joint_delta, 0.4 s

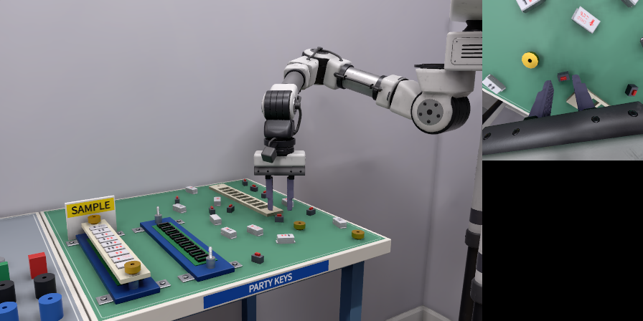R joints 24 106 -95 123 -78 77 -10, 554 248 861, -2 0 -100, 96 29 -2, 32. Torso joints 581. Base. Camera 239 1177 1186, 39 -89 -22, -92 -40 -1

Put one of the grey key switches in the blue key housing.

R495491484498484491503500 B500500500
